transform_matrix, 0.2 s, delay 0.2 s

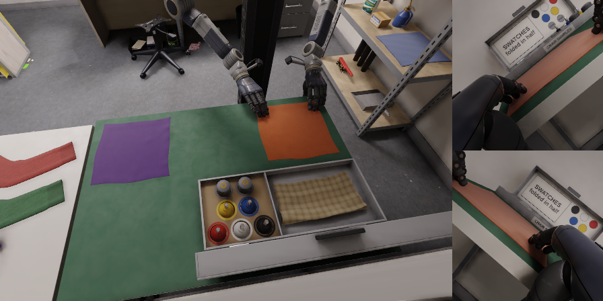R 317 -93 -24, 56 16 -81, 78 23 58, 96, tips 15 -12 123, 21 107 124, 4 109 125, -12 107 122, -28 104 102. L 317 114 -24, 57 -14 -81, -79 19 -59, 96, tips 15 12 123, 21 -108 123, 4 -109 124, -13 -107 122, -28 -104 102. Base. Camera 904 -305 638, -53 7 -84, 14 99 -1
right matrix: -0.282 0.779 0.560 0.317 0.959 0.231 0.161 -0.093 -0.004 0.583 -0.813 -0.024; gripper: 0.096; thumb: 0.015 -0.012 0.123; index: 0.021 0.107 0.124; middle: 0.004 0.109 0.125; ring: -0.012 0.107 0.122; little: -0.028 0.104 0.102
left matrix: -0.230 -0.789 0.570 0.317 -0.973 0.186 -0.135 0.114 0.001 -0.586 -0.811 -0.024; gripper: 0.096; thumb: 0.015 0.012 0.123; index: 0.021 -0.108 0.123; middle: 0.004 -0.109 0.124; ring: -0.013 -0.107 0.122; little: -0.028 -0.104 0.102
base: 0.000 0.000 0.000

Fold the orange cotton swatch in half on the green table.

right matrix: -0.284 0.784 0.551 0.314 0.959 0.235 0.161 -0.092 -0.003 0.574 -0.819 -0.028; index: 0.021 0.106 0.124; middle: 0.005 0.105 0.126
left matrix: -0.233 -0.798 0.555 0.314 -0.973 0.190 -0.134 0.113 0.001 -0.571 -0.821 -0.031; gripper: 0.091; thumb: 0.015 0.013 0.123; index: 0.021 -0.104 0.125; middle: 0.004 -0.104 0.126; ring: -0.013 -0.107 0.121
